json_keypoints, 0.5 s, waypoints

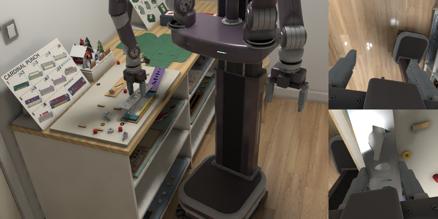R 283 -302 98, 0 0 -100, 16 -99 0, 56. L 364 424 340, 0 0 -100, 0 -100 0, 94. Base. Camera 1393 782 1048, -63 -53 -56, -60 80 -7
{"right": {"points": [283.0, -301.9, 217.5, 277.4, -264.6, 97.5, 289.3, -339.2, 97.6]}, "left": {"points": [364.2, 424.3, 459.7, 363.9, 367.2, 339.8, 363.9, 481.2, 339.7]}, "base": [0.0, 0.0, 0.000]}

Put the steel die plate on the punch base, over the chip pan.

{"right": {"points": [277.7, -295.5, 206.0, 269.4, -263.4, 86.1, 286.3, -326.7, 85.9]}, "left": {"points": [364.5, 424.1, 459.8, 364.4, 367.0, 339.9, 364.4, 481.0, 339.8]}, "base": [0.0, 0.1, 0.000]}
